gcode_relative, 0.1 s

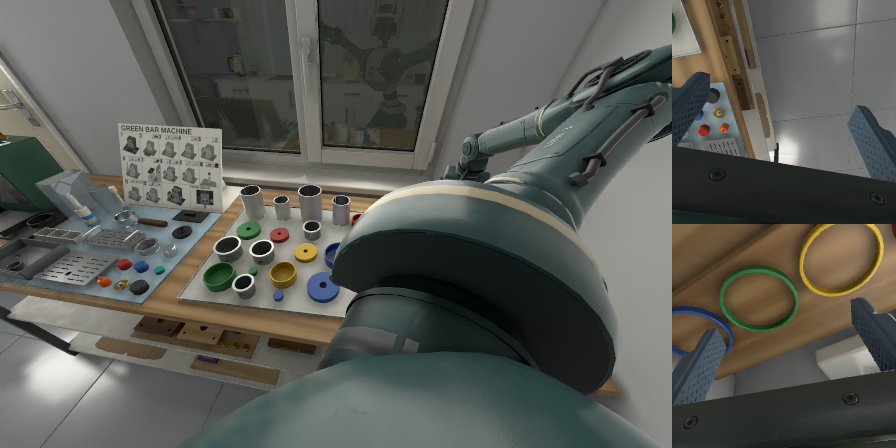R 40 -781 108, 1 -27 -96, 100 6 0, 100. L 480 31 352, 0 0 -100, 0 100 0, 110. Base. Head -60 40. Camera 72 -74 517, 38 -66 -64, -87 -50 0

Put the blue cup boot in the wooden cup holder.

T1 G91 G1 X15.1 Y18.3 Z-1.4 A0.0 B0.0 C4.1 S100.0
